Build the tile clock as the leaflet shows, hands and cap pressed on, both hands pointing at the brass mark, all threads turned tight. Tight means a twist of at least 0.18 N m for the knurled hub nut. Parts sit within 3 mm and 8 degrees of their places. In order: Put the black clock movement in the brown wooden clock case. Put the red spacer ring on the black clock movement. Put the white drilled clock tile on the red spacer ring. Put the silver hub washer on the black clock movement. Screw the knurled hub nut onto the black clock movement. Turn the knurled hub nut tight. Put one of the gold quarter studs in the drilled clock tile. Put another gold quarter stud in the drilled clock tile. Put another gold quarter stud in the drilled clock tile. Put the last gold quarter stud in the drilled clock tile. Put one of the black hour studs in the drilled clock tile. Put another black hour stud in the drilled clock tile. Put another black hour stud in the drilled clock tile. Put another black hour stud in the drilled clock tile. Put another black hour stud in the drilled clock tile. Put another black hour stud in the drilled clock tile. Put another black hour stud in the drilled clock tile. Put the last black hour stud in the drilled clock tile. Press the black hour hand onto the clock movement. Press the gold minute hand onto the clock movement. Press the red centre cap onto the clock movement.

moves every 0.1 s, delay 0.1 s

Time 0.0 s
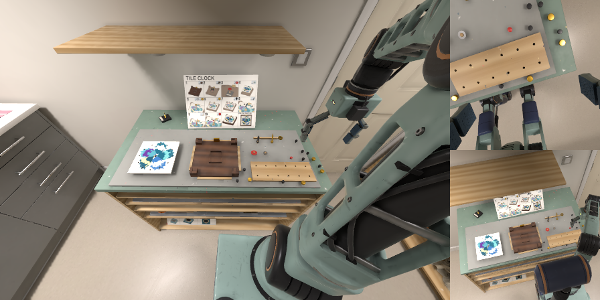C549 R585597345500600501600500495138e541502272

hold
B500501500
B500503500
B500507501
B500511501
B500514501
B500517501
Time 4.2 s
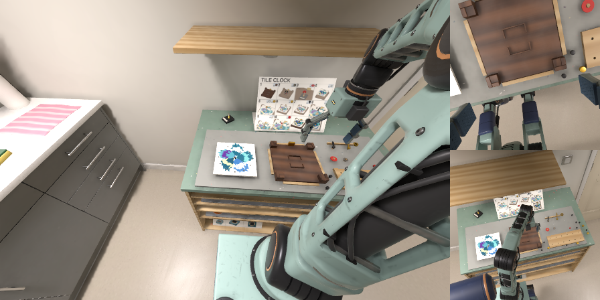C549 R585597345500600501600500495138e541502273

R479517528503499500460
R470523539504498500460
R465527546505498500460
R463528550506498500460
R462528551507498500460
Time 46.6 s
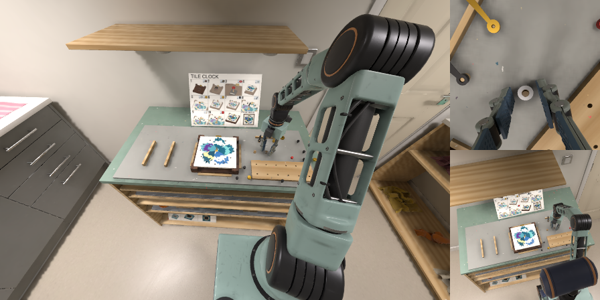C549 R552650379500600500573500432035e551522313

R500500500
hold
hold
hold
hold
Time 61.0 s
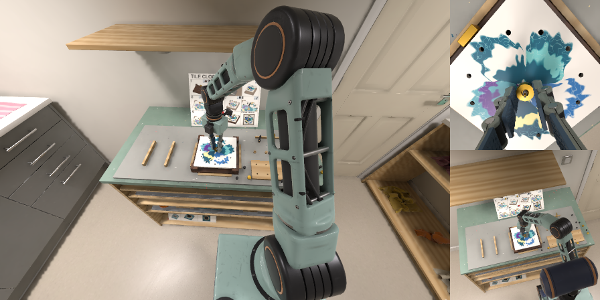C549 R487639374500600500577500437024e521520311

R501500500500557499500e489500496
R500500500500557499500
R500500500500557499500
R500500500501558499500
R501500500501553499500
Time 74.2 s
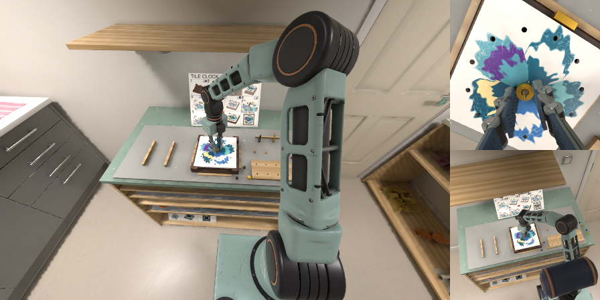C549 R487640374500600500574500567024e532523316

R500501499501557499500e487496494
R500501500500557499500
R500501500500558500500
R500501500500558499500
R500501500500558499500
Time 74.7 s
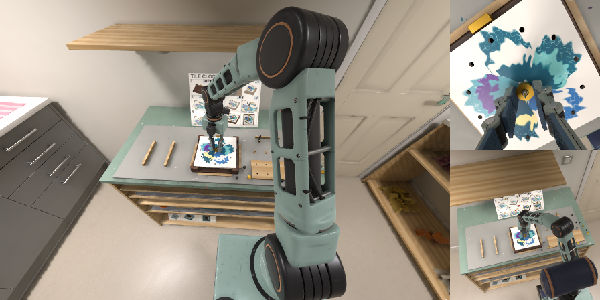C549 R487640374500600500589500455024e524520312

R501501500500557499500
R501501500500557499500
R501501500500557499500
R501501500500558499500
R501501500500558499500
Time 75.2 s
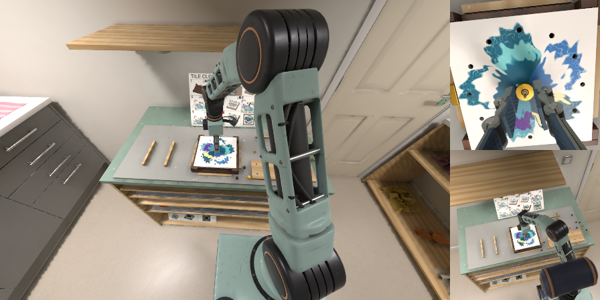C549 R487640374500600500501500400024e516519309

R501501500500558499500e488500495
R501500500500544499500
R501500500500521499500
hold
hold
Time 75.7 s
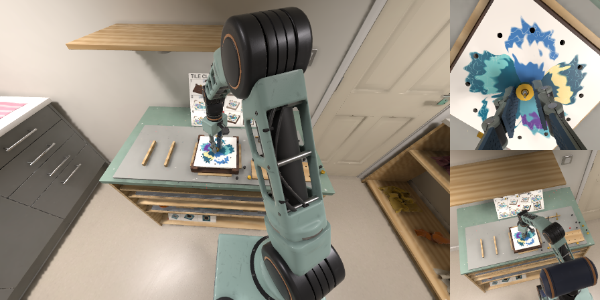C549 R487640374500600500434500425024e510520307

R500500500500500500510
hold
hold
R500500500
R500500500500496500500
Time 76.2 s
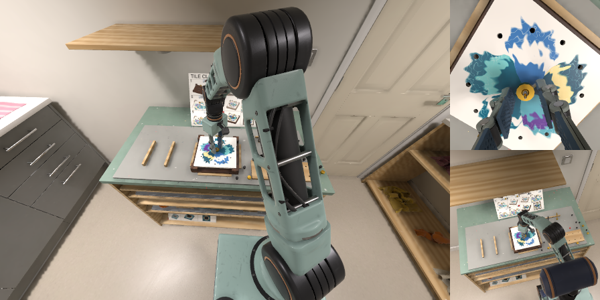C549 R487640374500600499434499425034e510520307

R500500500500477500500
R500500500500456500500
R500500500500447500500
R500500500500445500500
R499500500499445500500
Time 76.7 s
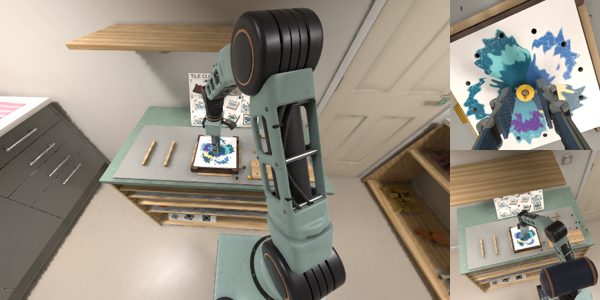C549 R487640374500600500493500400034e513519308

R499500500499444501500
R500500500499445501500
R501500500500445500500e517502507
R500500500500445500500
R500500500499445500500
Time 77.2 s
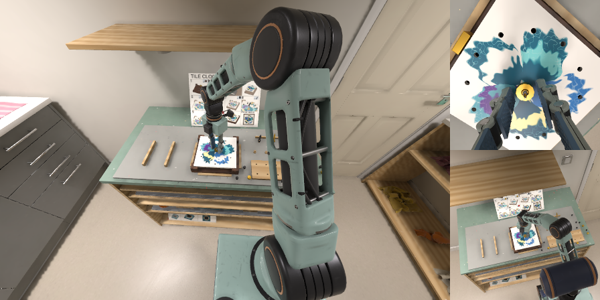C549 R487640374501600500583499445034e521520311

R499501500499445501500
R499501500499445501500
R500500500500445500500
R500500500500445500500
R500500499499445500500
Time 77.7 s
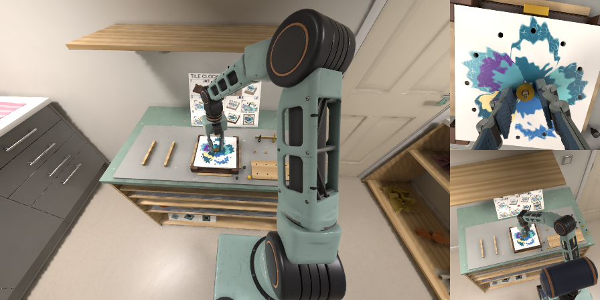C549 R487640374501600500594499535034e529522315

R500500500499444500500
R500500500500445501500e518507508
R500500500500445501500
R501500500500445500500
R500500500500448500500
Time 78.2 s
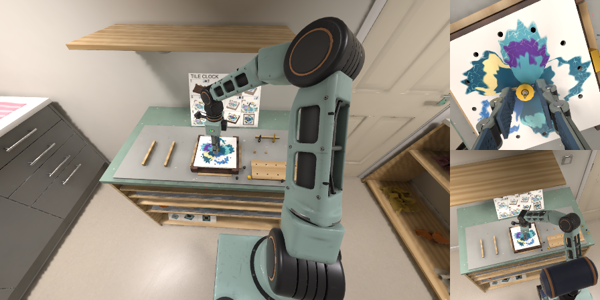C549 R487640374500600500517500598034e537525318

R499500500500468500500
hold
R499500500500499500500
hold
R500500500500500500481
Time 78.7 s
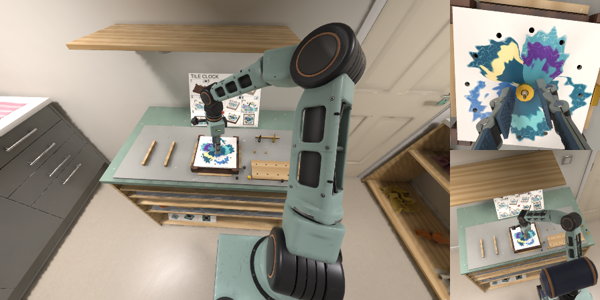C549 R487640374500600500468500595034e541527320

hold
hold
hold
hold
hold
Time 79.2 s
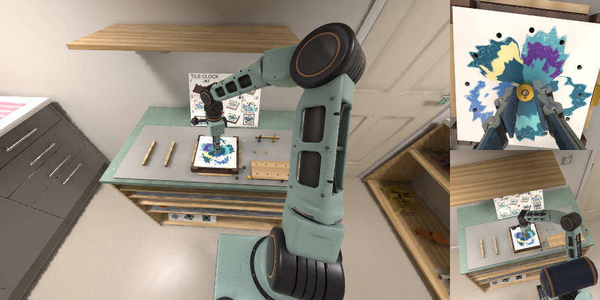C549 R487640374500600500468500595023e541527320

R500500500500504500490
R500501500500522500500
R500501500500542500500e490495496
R500501500500551500500
R500501499500552500500
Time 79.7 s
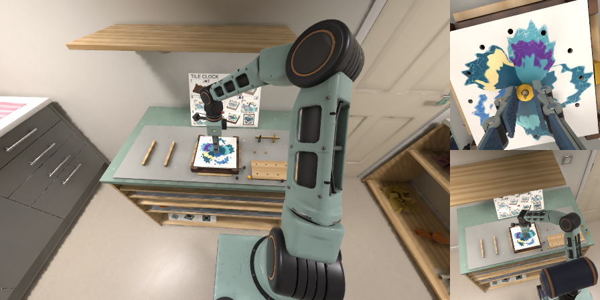C549 R487640374500600500510500599022e539526319

R500501499500553500500
R500501499500553500500
R500501500500552499500
R500501500500552499500
R500501499500552500500
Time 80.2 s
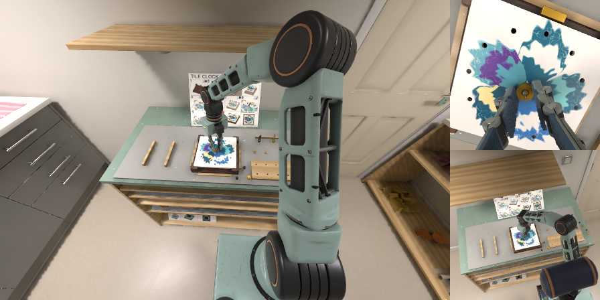C549 R486640374500600500589500545022e530522315

R500501499500553500500e489497495
R500501499500553499500
R500501499500552499500
R500501499500553499500
R500501500500553499500
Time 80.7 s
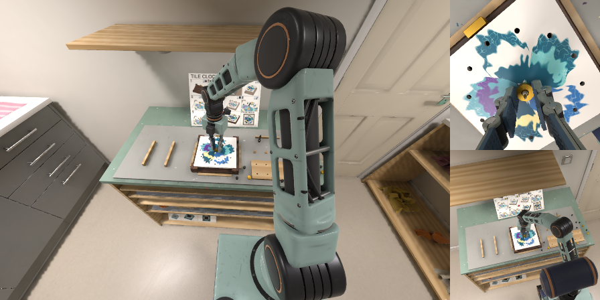C549 R487640374500600500591500458022e523520312

R500501500500553499500
R500501500500552499500
R500501500500552499500
R500501500500549499500
R500501500500531499500
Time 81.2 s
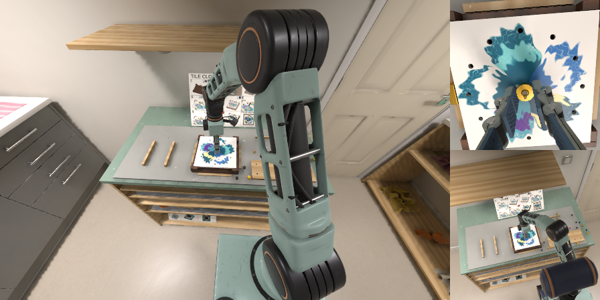C549 R487640374500600500505500400022e516519309

Re500500500
hold
hold
R500501500500509500500
R500501500500515500500
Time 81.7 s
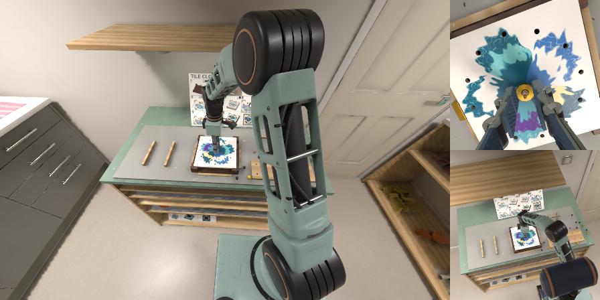C549 R487640374500600500487500401022e514519309

R500501500500512500500
hold
hold
R500501500500502500513
hold
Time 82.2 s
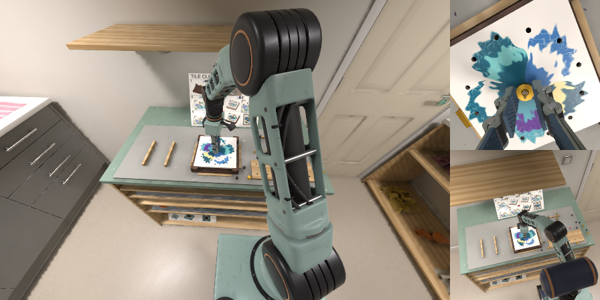C549 R487640374500600500475500403023e513519308

hold
hold
hold
hold
R500492500
R501483499500499500495
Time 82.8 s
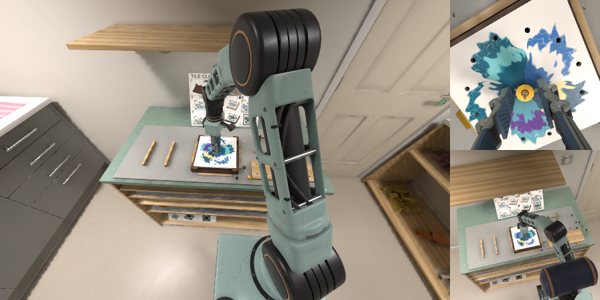C549 R487640374500600500473500404036e513520308

R507472494500495500500
R516468486500489500500
R529478473500480500500
R540492462499472500500
R546499457499468500500
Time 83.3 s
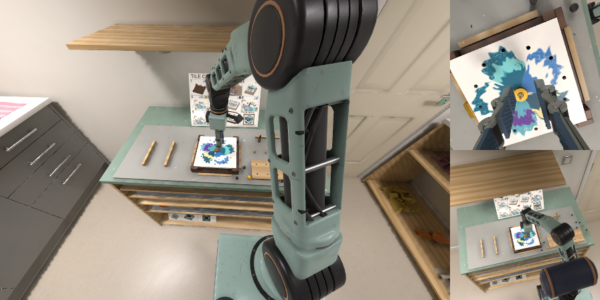C549 R492628370500600500485500401031e520512298

R547500457499467500500
R546501457499467500500
R544504458499469499500
R535516467499475499500
R522528480499484500500
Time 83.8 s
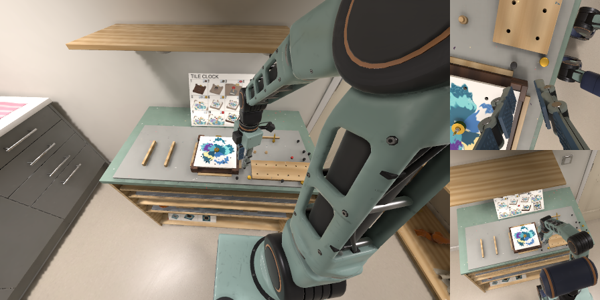C549 R519628345500600501549501413031e531503277

R511528491499492499500
R504520497
R500510499
hold
hold
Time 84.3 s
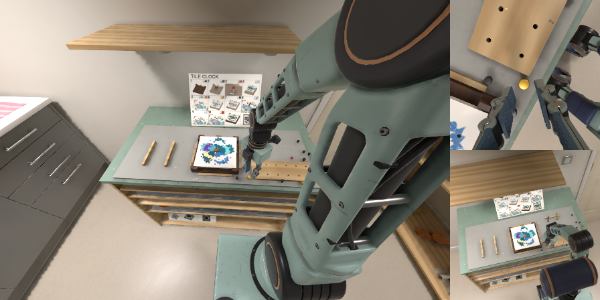C549 R525640339500600500562500421031e532504281

hold
R500507501
R500514502500500501500
R500517501
R500516500
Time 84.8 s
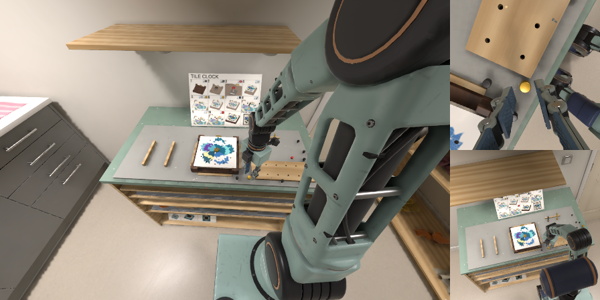C549 R525644340500600500561500421031e532505284

R500510500
hold
hold
R500499500500500500478
R500500500
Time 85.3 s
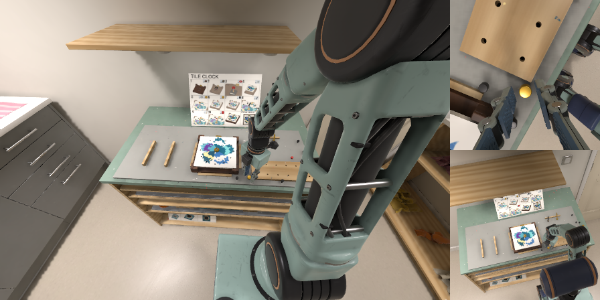C549 R525647340500600500561500421031e532506288

hold
hold
hold
hold
hold
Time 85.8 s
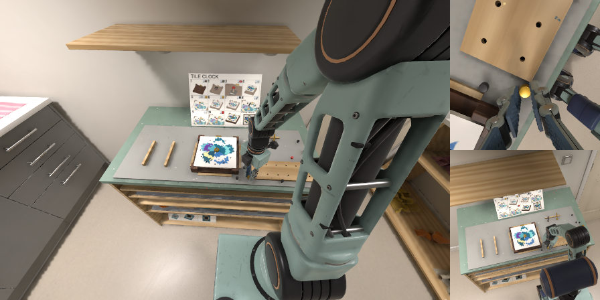C549 R525647340500600500561500421016e532506288

hold
R500491500
R498481501
R489469507500497500500
R476466516500493500500
R459477526499488500500
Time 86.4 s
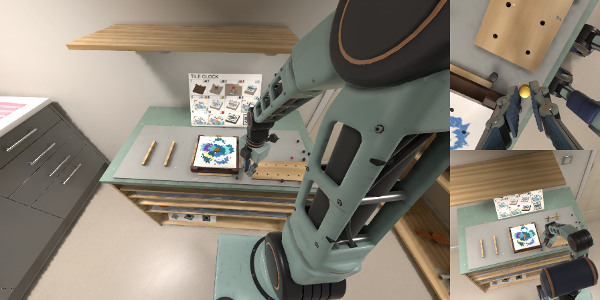C549 R522637342500600500564501423016e531504282

R446492533499484500500
R440501537500482500500
R440501537501482500500
R440500537501482501500
R441501537501482501500
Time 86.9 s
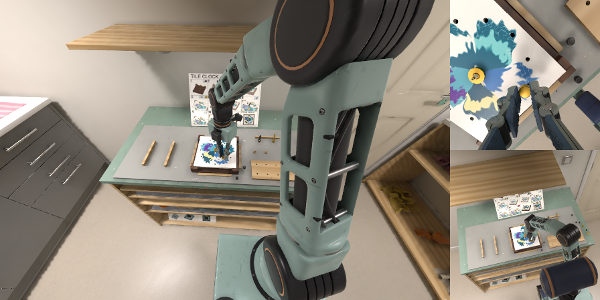C549 R495633357501600499582499443016e524510295

R443501534501483501500
R450501530501485501500
R465503521501489501500
R480506513501494501500
R491504506501497501500
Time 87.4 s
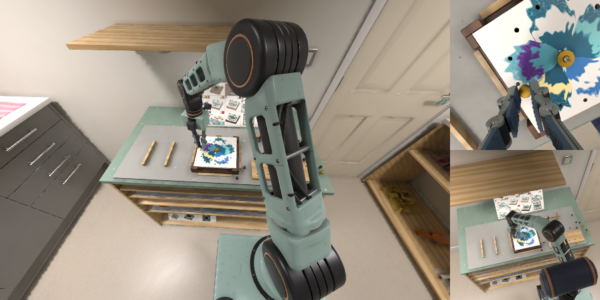C549 R467635374501600499595499470016e512522311

hold
hold
hold
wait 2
R500502500
R500505501
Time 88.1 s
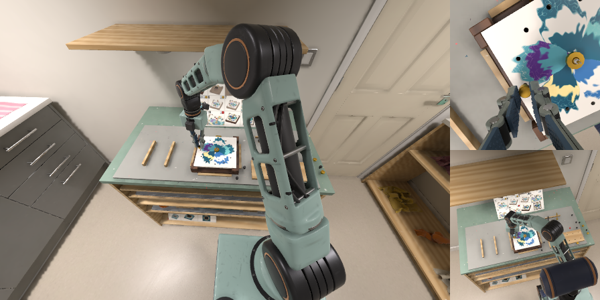C549 R466635375500600500596500471016e511524312

R500507500
R500507500
R501508500
R501508500
R500506500
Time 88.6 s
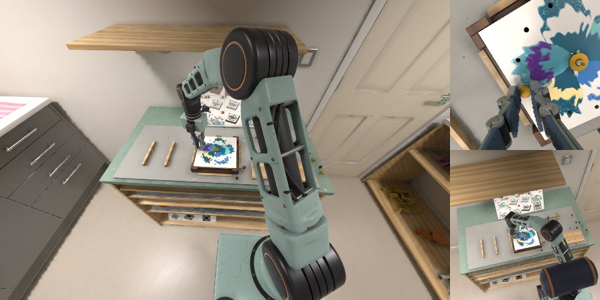C549 R466639375500600500596500471016e510525314

hold
R500500500
hold
R500500500500500500513
hold
hold
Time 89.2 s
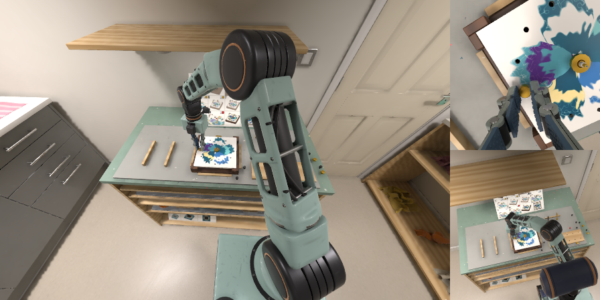C549 R466640375500600500596500471016e510525314

hold
hold
hold
R503493499
R508487497
R524487491
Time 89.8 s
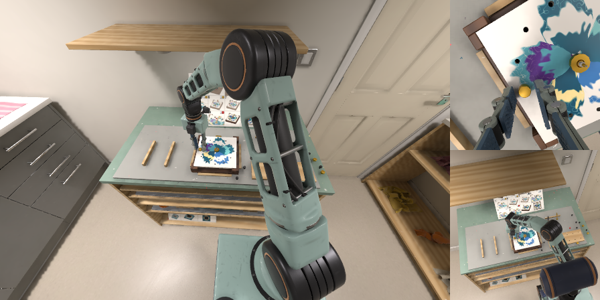C549 R466640375500600500596500471029e510525314

R540492485
R553497481
R557501479
R559503478499500500500
R559502478
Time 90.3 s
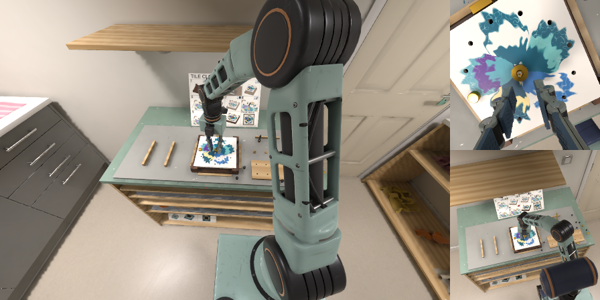C549 R489636367500600501596500471029e522515304

R560502478
R560503478
R559503478
R560502477
R560502478
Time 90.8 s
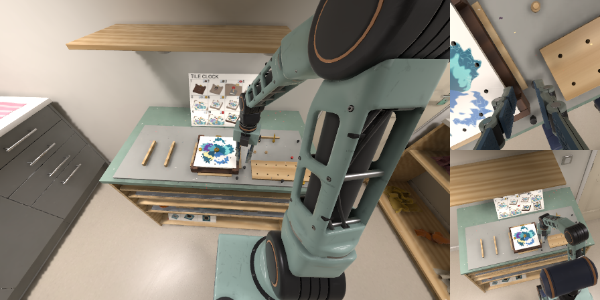C549 R521637356499600500596501471029e534508292

R559503478
R560503478
R560503478
R559503478
R558502479
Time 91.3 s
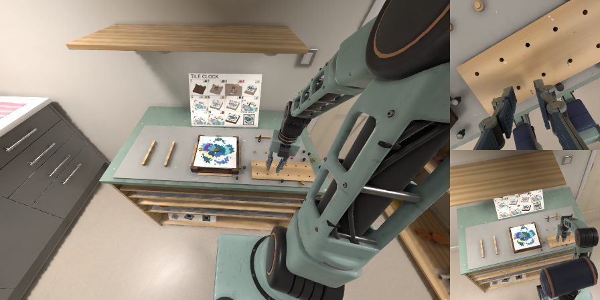C549 R554639344499600500596501471029e542505284

R555502479
R549502482
R536502487
R521501492
R509500497
